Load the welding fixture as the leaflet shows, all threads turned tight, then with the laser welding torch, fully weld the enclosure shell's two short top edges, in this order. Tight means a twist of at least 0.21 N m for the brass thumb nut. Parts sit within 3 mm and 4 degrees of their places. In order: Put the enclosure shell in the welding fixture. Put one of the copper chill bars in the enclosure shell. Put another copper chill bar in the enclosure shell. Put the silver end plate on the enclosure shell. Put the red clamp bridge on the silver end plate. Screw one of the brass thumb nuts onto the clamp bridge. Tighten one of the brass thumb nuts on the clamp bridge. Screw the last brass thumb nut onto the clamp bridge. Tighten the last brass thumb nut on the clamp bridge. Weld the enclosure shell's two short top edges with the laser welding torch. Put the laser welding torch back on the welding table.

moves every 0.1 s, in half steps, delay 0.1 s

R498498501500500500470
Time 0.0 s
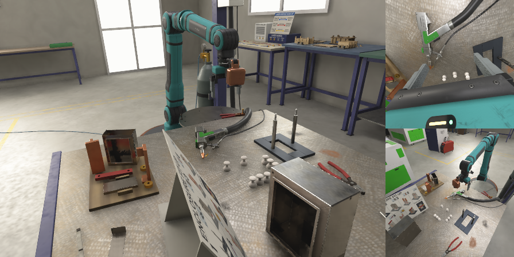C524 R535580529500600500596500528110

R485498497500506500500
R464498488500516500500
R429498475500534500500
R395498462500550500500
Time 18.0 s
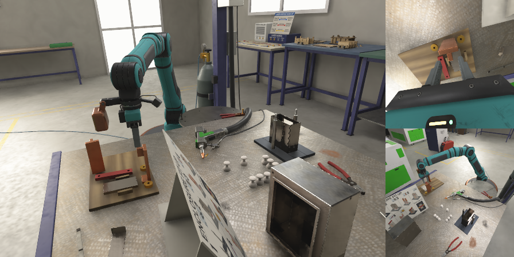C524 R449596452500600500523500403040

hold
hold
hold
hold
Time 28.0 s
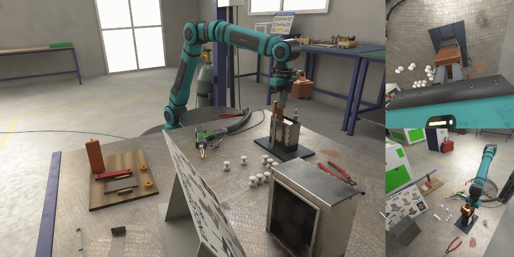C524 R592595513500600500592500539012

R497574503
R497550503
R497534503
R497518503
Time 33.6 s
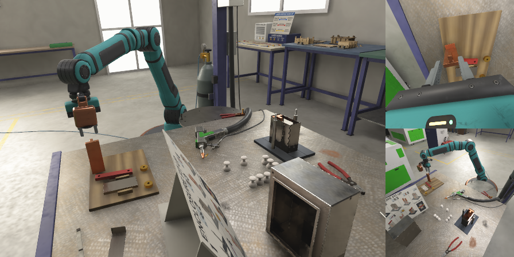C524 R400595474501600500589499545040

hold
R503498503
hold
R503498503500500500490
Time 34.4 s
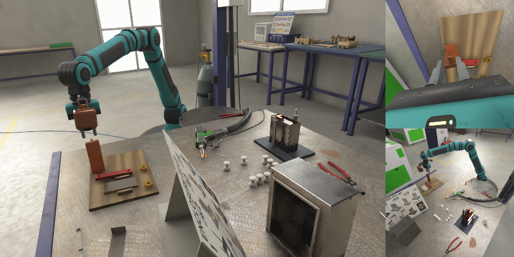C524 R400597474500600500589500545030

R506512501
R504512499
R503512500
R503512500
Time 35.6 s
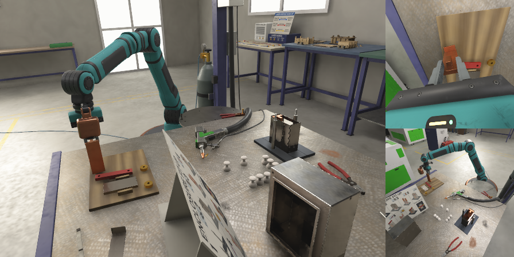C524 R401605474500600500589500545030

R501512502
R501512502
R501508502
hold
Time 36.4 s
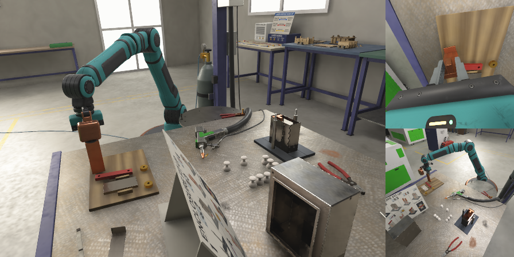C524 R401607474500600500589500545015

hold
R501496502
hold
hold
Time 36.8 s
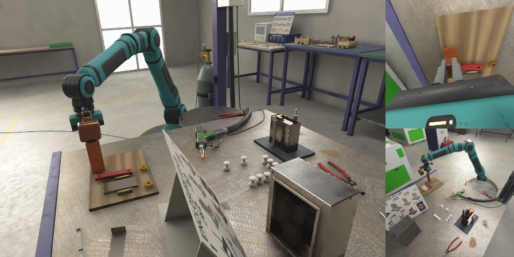C524 R401607474500600501589500545012

hold
hold
R505496503
hold
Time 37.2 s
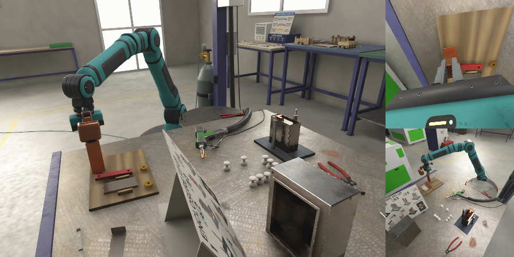C524 R401607473500600501589500545012

hold
hold
hold
R505474503
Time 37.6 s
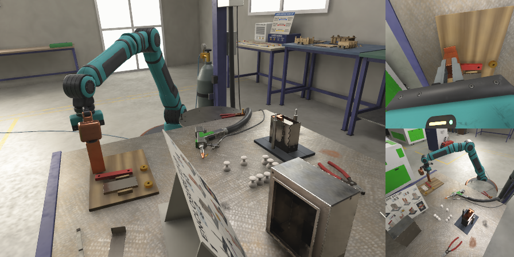C524 R401607474499600500589500545012

R513452503
R539428507
R570412510
R608414516
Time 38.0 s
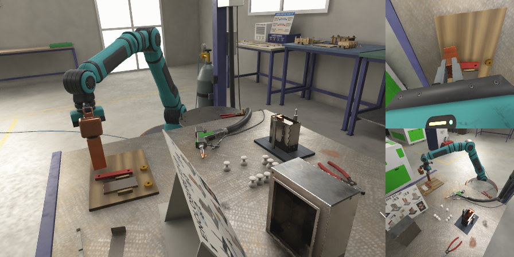C524 R404602474500600501589500545012

R636428519
R654442522497502500500
R661450525
R662452523
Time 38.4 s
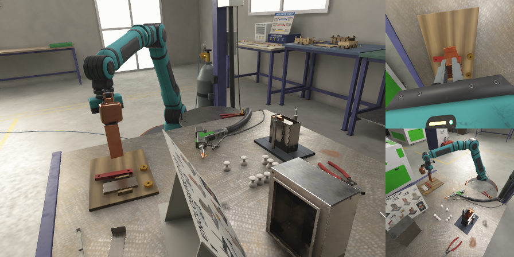C524 R424592476499600501590500544012

R662452523
R662452523499502498500
R662454523
R662454523
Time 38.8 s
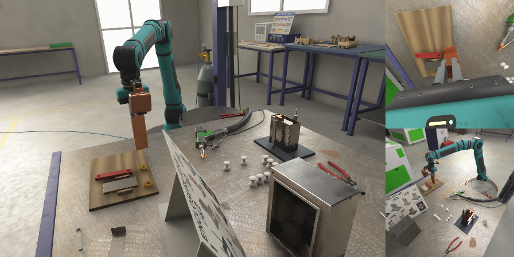C524 R448586480500600500590500544012

R662454523500502500500
R665454524
R665454524
R665452524499502498500
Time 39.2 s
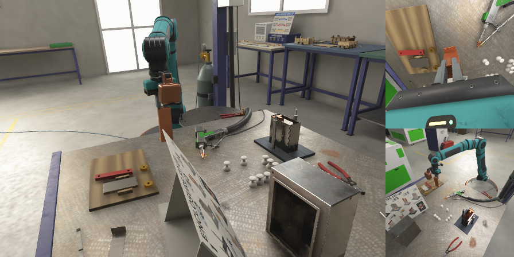C524 R473580483499600501590500543012

R664452525
R662454523
R664454522497502500500
R664454522
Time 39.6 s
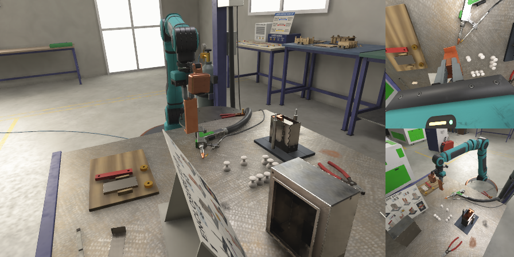C524 R498574486500600501591500542012

R664454522
R662454523499502498500
R662454523
R662454523
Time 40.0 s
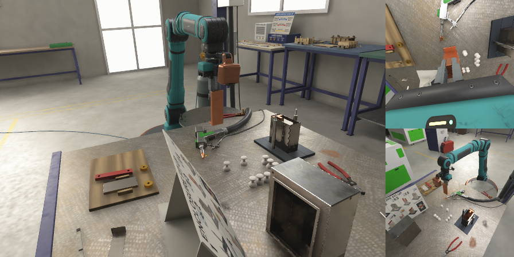C524 R523568489499600500591500542012

R664456522499502498500
R664456522
R662454523499502498500
R661454522
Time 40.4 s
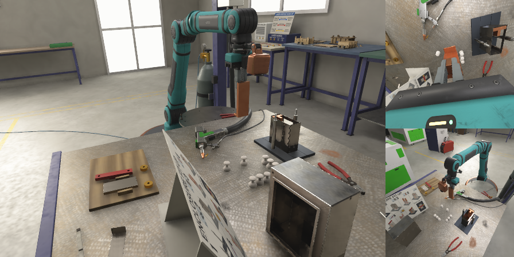C524 R551561493500600500591500541012

R661454522
R661456522499502498500
R661462522
R657486523
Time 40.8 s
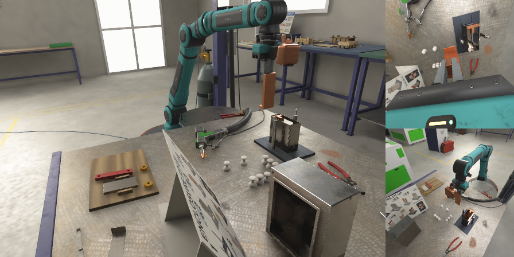C524 R576556496500600500592500540012

R647516520499502498500
R616554517
R581582512
R542588507
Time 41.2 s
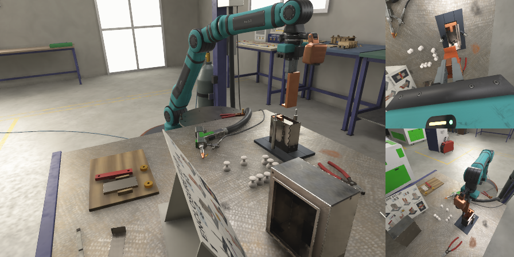C524 R595560499500600500592500539012

R517576505
R503548503
hold
hold
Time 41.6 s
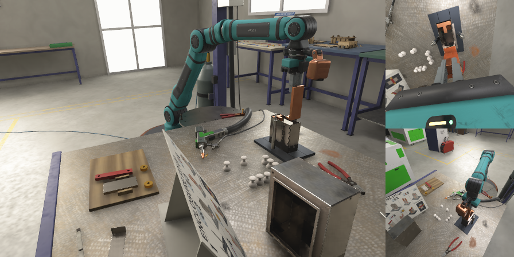C524 R599572499500600500592500539012

hold
hold
hold
hold
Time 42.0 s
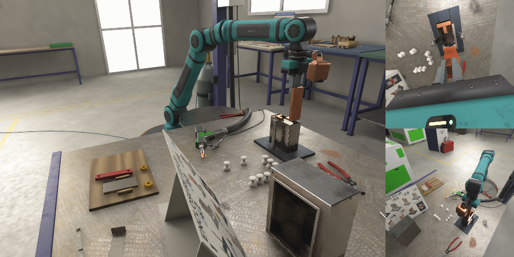C524 R599573499500600500592500539012

R496492501
R494492499
hold
hold
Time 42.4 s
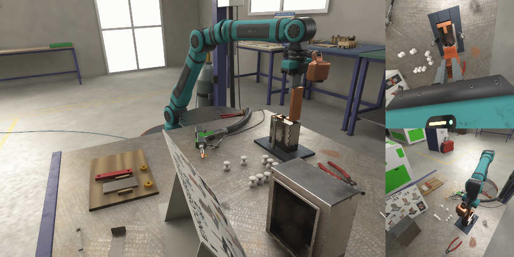C524 R598573499500600500592500539012

hold
hold
R497494500
R497498500
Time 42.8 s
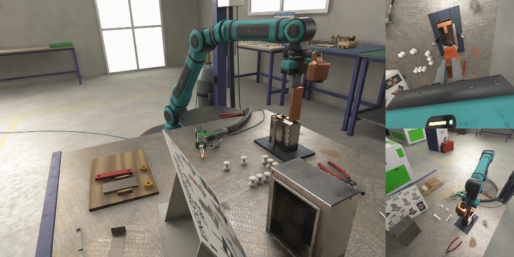C524 R598573499500600500592500539012

R499502498
R500506500
R500506500
R498508501
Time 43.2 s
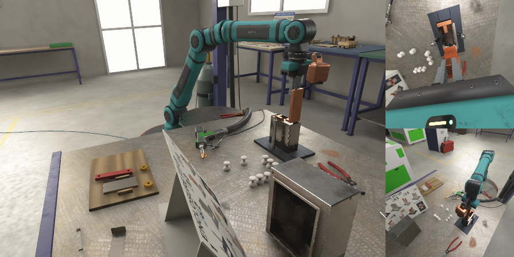C524 R598574499500600500592500539012

R497508503
R497508503
R497506503
hold
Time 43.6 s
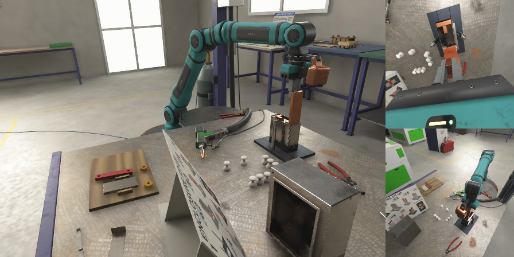C524 R598577499500600500592500539012

hold
hold
hold
R497516500
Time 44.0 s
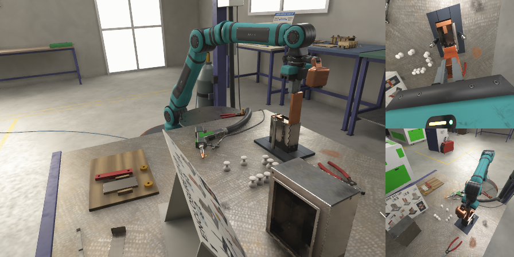C524 R598578499500600500592500539012

R497542500
R499576498
R500598500
R500610500
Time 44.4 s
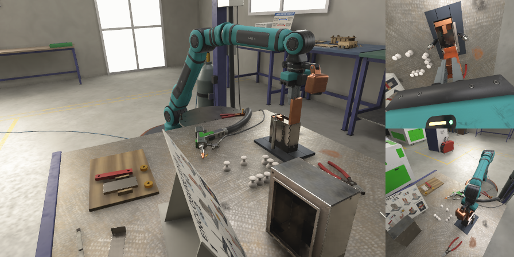C524 R599585498500600500592500539012

R498612501
R498596501
R497574503
R498550501
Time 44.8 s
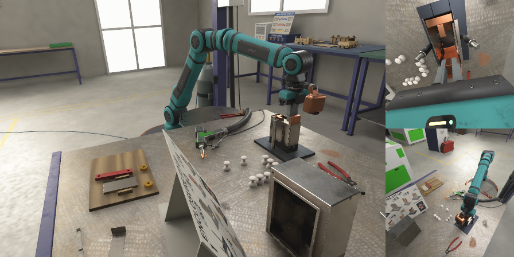C524 R599603498500600500592500539012

R498534501
hold
R498506501
hold
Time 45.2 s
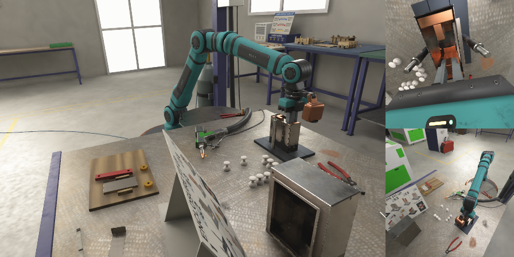C524 R599610498500600500592500539012

hold
R497498500500500500510
R497498500500500500508
hold
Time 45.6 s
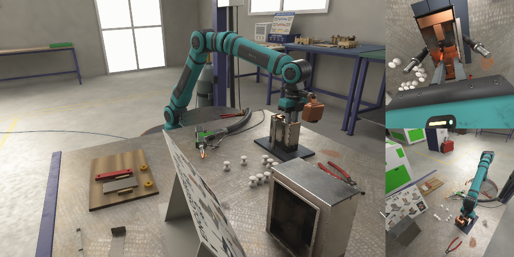C524 R599610498500600500592500539021

hold
hold
hold
R497474503
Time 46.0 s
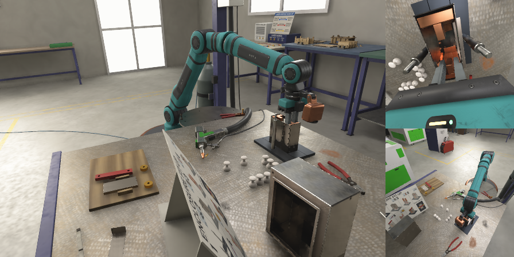C524 R599610498500600500592500539020

R497446503
R496402501
R489370499500498500540
R464354490500492500540
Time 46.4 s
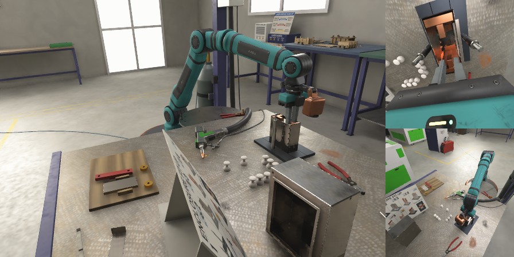C524 R599602498500600500592500539020

R434358481500484500540
R395392469500476500532
R367434458500468500500
R349480452500464500500
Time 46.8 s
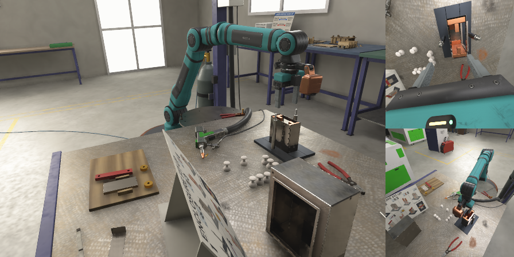C524 R589582495500600500588500547080

R339508450500462500500
R336524449500462500500
R335530448500460500500
R335532448500460500500
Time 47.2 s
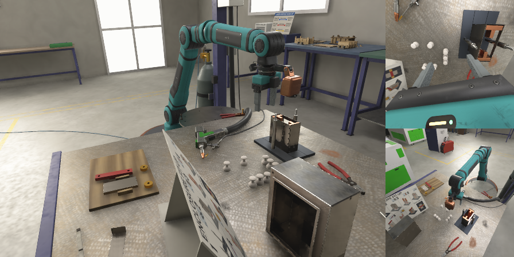C524 R565583487500600500577500563080

R333534449498460501500
R336536449498462501500
R335534451498462501500
R336534449498462501500
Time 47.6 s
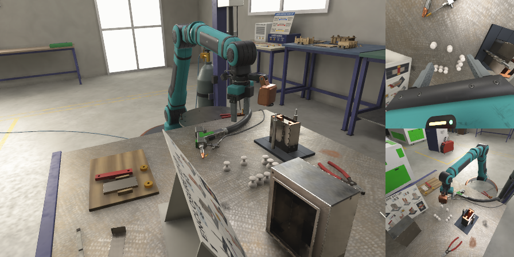C524 R540589479500600500562500578080

R336534449500460500500
R336534449500460500500
R336534449500462500500
R336534449498462501500
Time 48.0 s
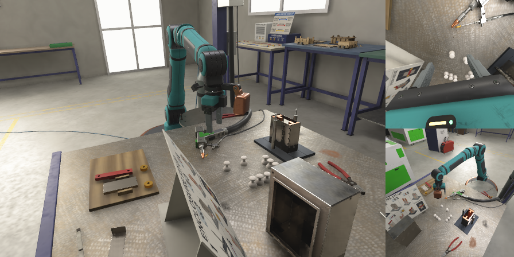C524 R515594471501600500544499590080

R336534449498462501500
R338536448498460501500
R338536448498460501500
R338534448500460503500
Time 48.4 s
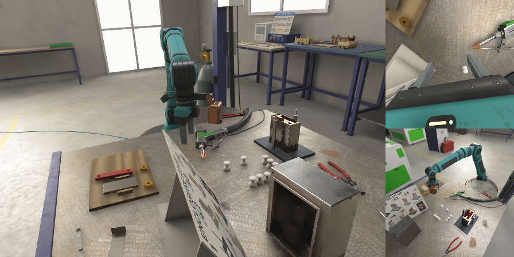C524 R490600463501600500525500597080

R337534451500462503500
R337536451500462503500
R337534451498462501500
R339534450500462500500
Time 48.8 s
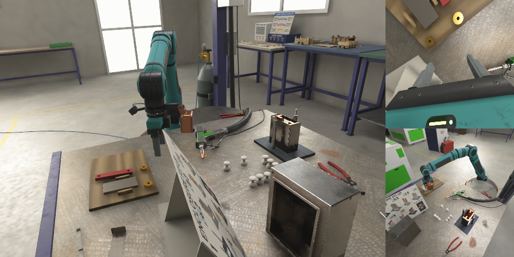C524 R462607454501600500501500600080

R339534450500462500500
R339536450498462501500
R343540452498462501500
R362556457500466503500
